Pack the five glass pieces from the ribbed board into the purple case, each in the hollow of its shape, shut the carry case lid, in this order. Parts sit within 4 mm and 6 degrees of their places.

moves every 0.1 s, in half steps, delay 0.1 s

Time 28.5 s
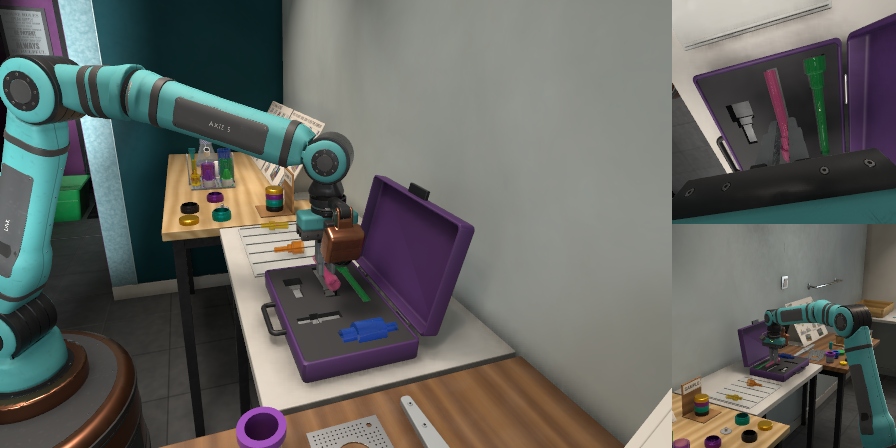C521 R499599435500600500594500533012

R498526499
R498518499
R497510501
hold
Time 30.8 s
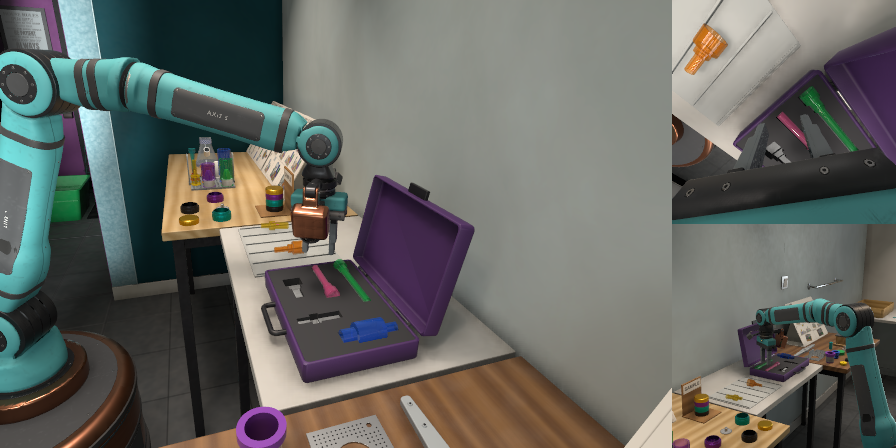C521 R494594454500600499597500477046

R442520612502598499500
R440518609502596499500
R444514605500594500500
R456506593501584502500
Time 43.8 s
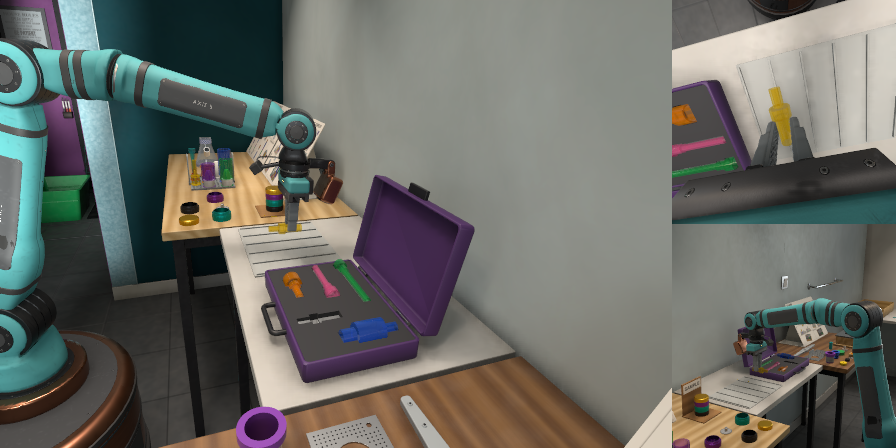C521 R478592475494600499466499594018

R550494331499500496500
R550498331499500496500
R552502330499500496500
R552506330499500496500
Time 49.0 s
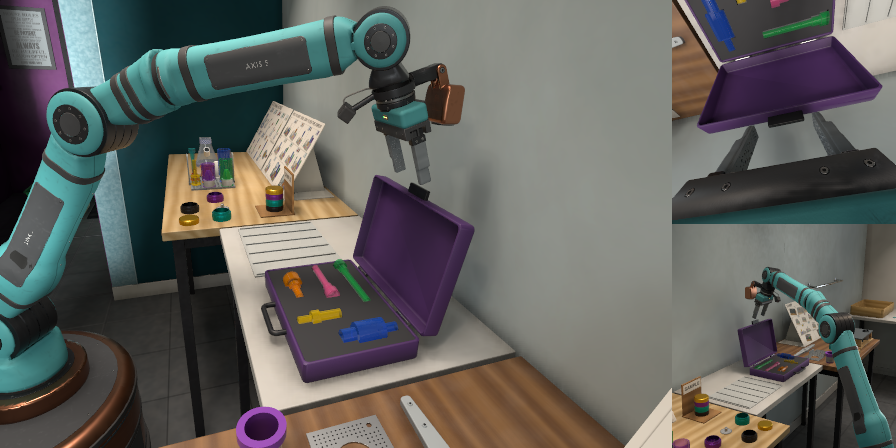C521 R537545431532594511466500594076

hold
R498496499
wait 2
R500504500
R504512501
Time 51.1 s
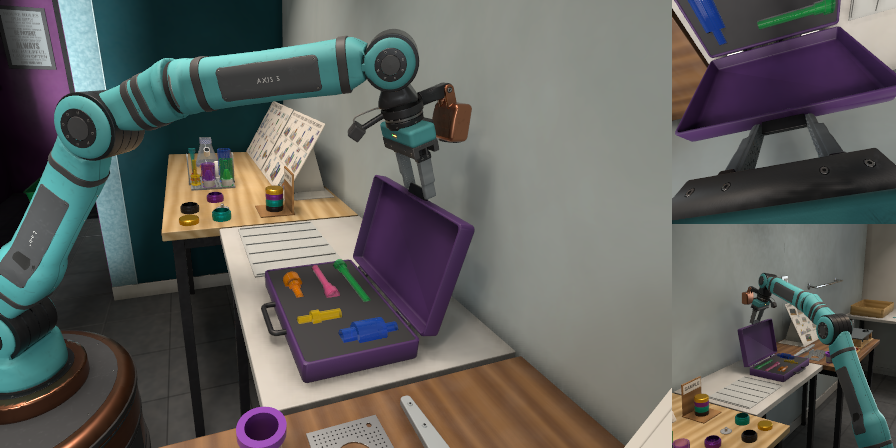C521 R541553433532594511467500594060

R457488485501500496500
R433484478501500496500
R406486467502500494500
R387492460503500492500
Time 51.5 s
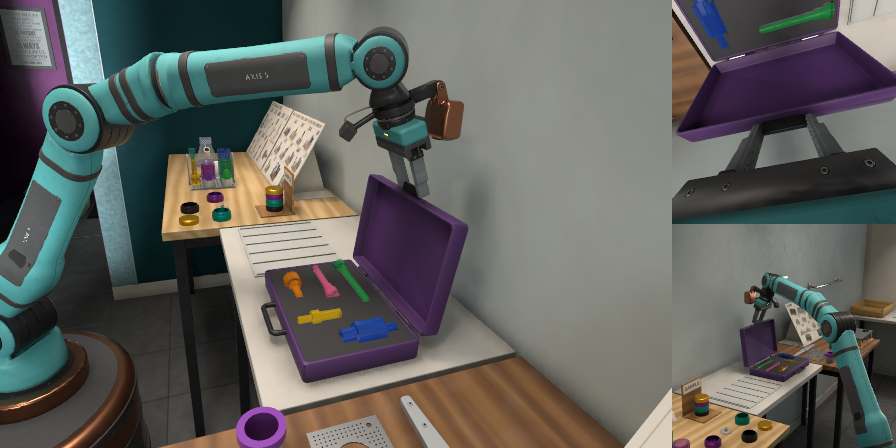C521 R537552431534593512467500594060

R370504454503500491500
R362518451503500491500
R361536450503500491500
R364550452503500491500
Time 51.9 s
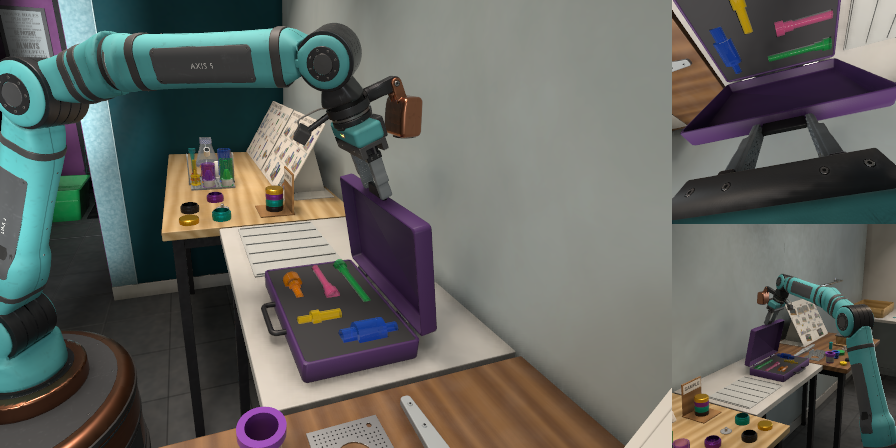C521 R518552424539591514466500594060

R372568454503500491500
R379580457503500491500
R389596460503500491500
R398606464503500491500
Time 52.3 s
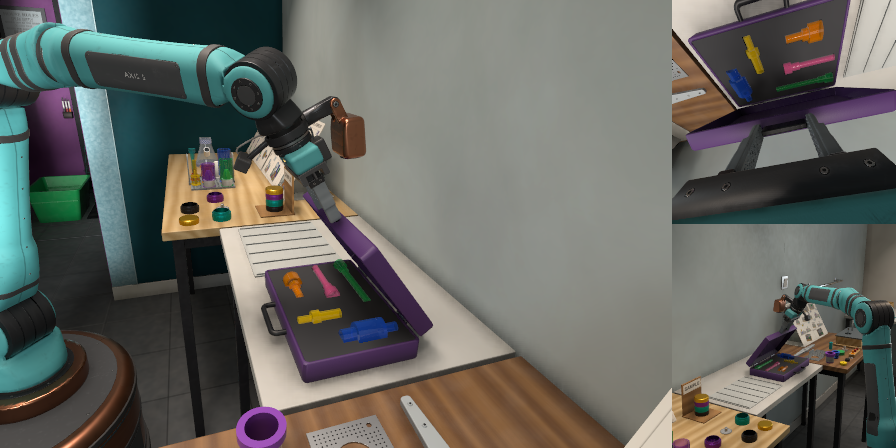C521 R498561417545588516466500594060

R413616469503500491500
R427622474503500492500
R443616482503500492500
R456604486502500494500
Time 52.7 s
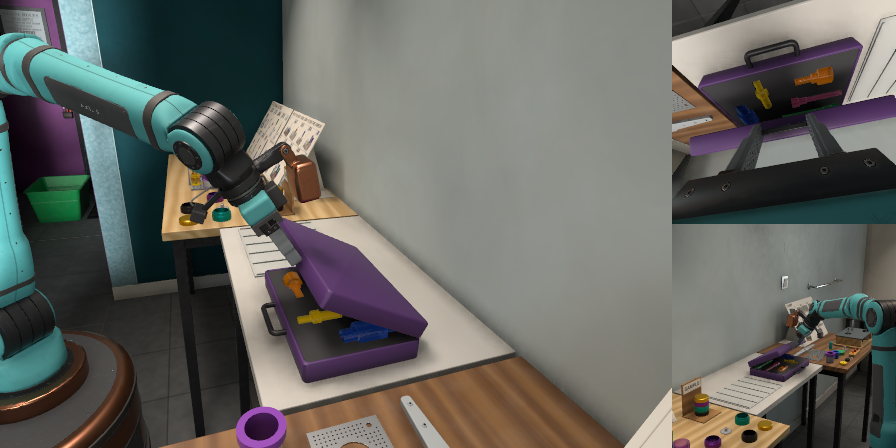C521 R484577412550585518466500594060

R471582492502500494500
R480564495
R486544497501500498500
R490530499
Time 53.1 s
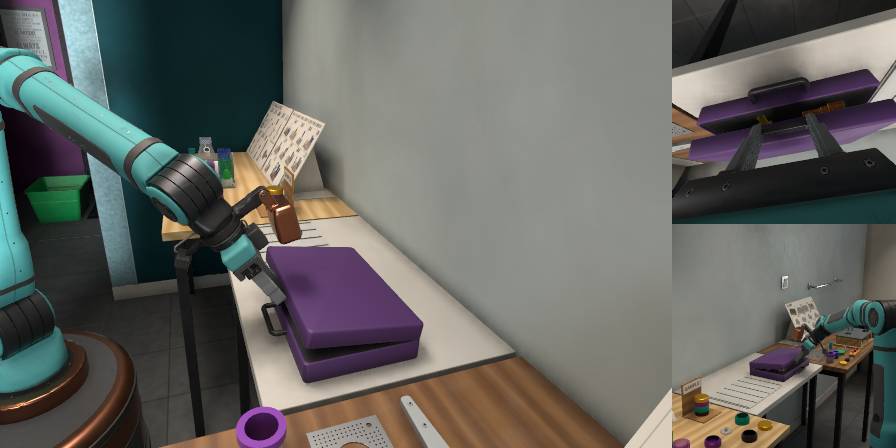C521 R478595410553582519466500594060

R492522499500500500500
R494518500500500500500
R494518500
R494518500
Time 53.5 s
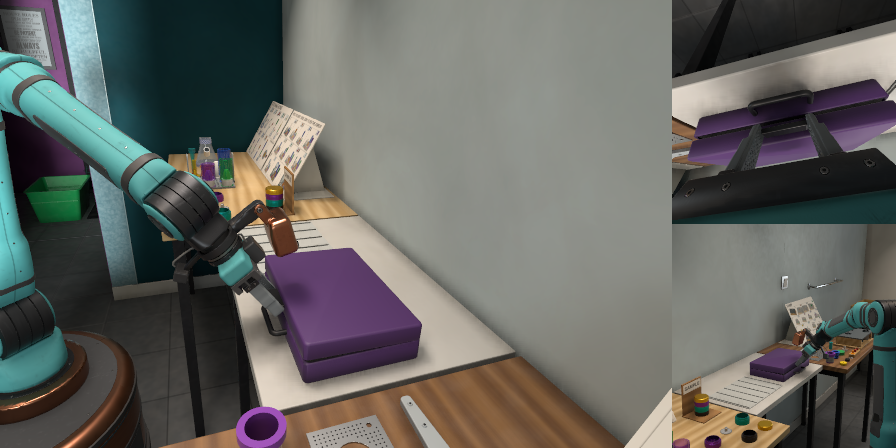C521 R477599409555581520466500594060

R496510501
R496508501
R496502501
R496496501
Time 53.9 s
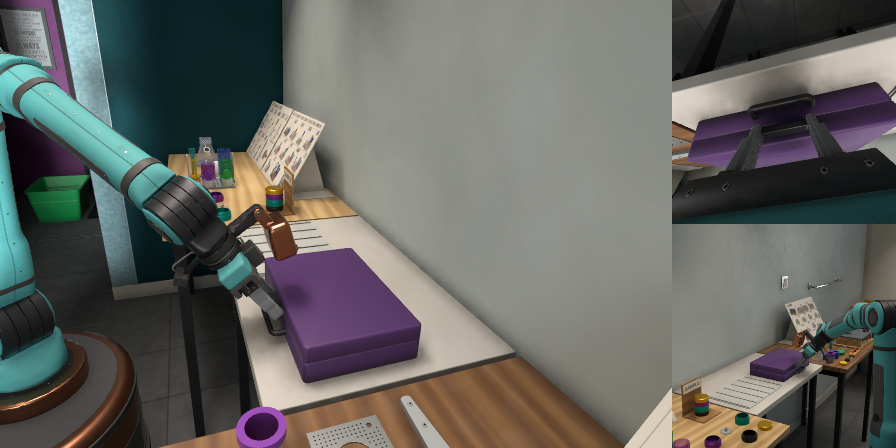C521 R477601409555581520466500594060

R496494501
hold
hold
R496494501499500502520
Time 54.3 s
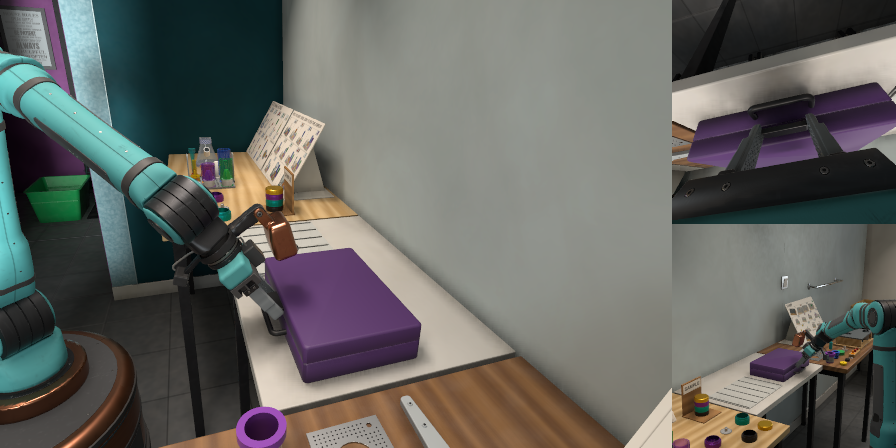C521 R477601409555581519466500594060

hold
hold
hold
R498496499
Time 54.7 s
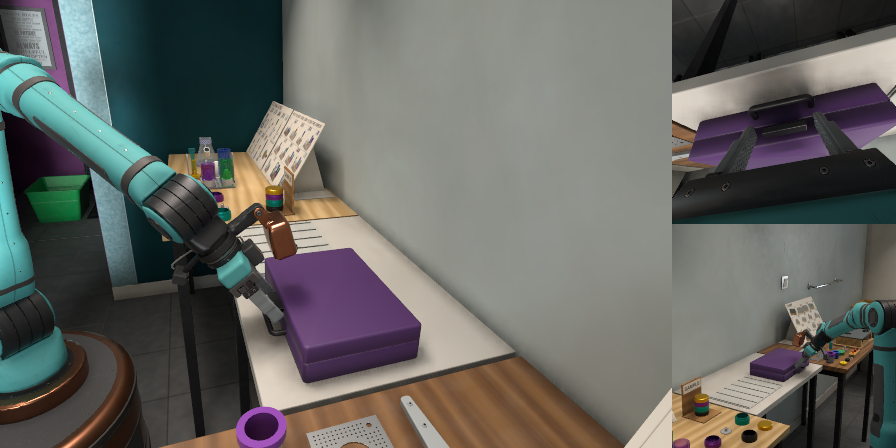C521 R477601409554582519466500594080

R494488498
R487478495
R477456494
R467432490
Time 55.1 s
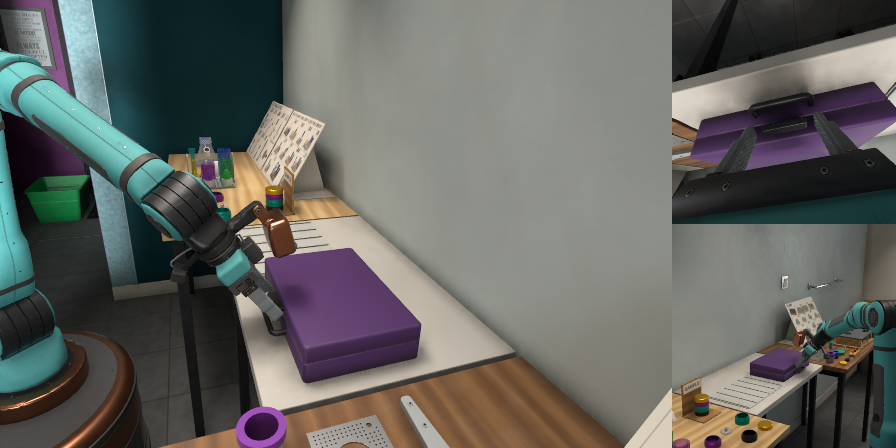C521 R476599409554582519466500594080

R462404488
R460386486
R466384488
R471396492
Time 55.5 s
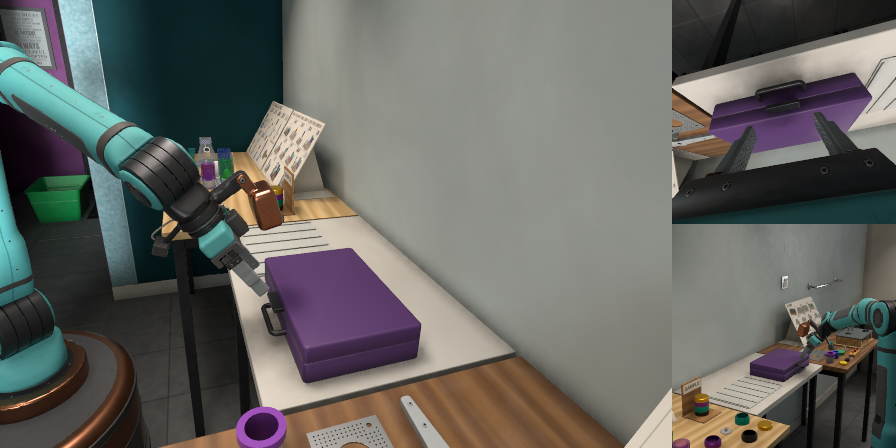C521 R470584407554582519466500594080

R480420495
R486444497
R492468497
hold
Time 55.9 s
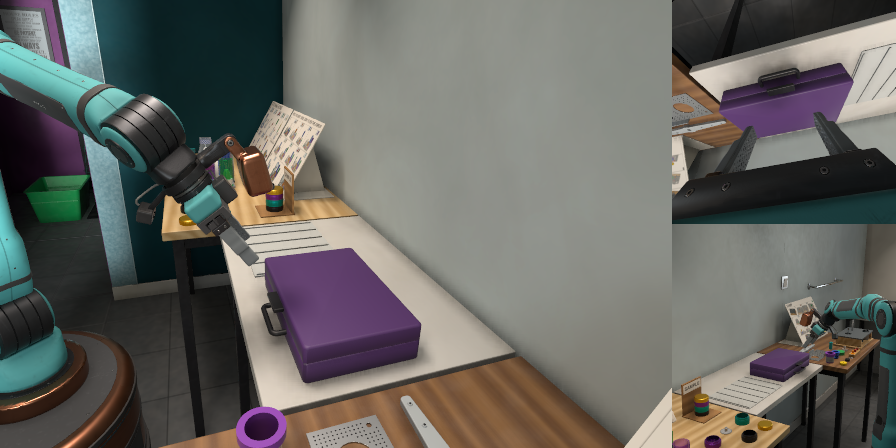C521 R467572406554582519466500594080

hold
hold
hold
hold
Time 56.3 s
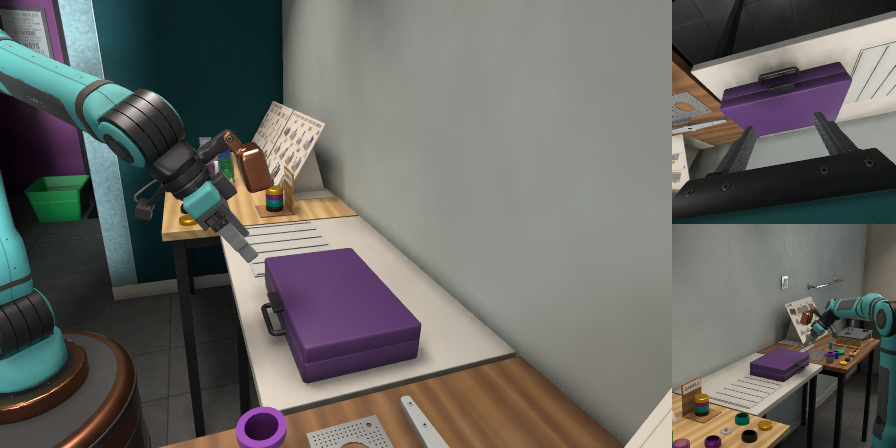C521 R467571406554582519466500594080

hold
hold
hold
hold
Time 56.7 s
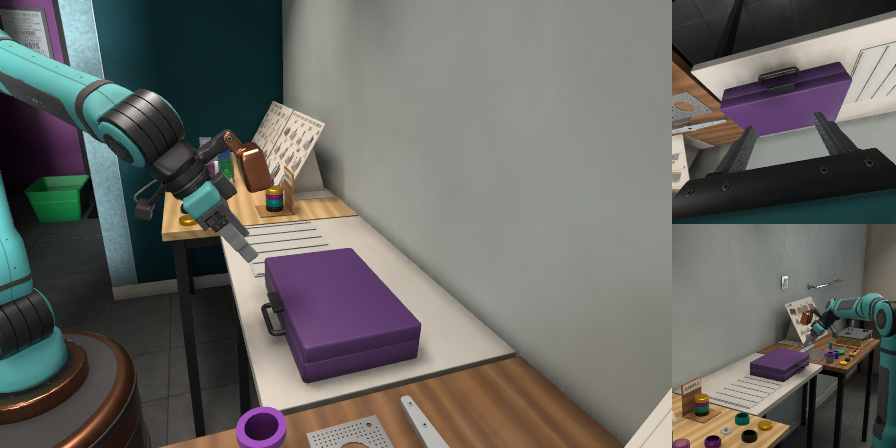C521 R467571406554582519466500594080

hold
hold
hold
hold
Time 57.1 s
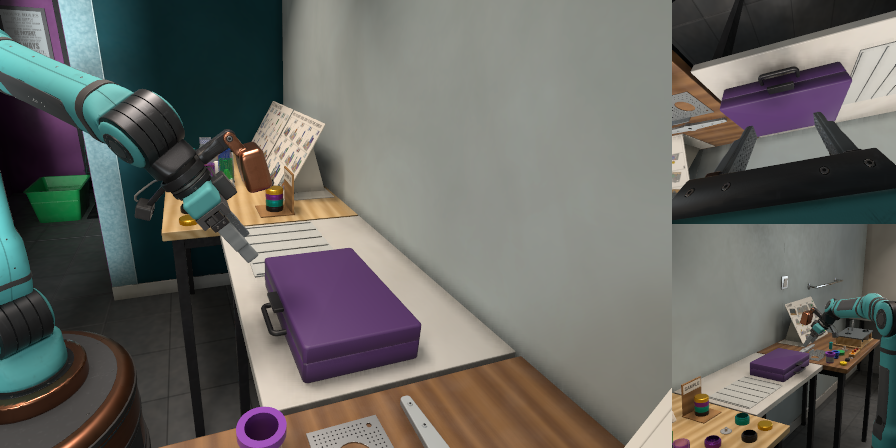C521 R467571406554582519466500594080

done
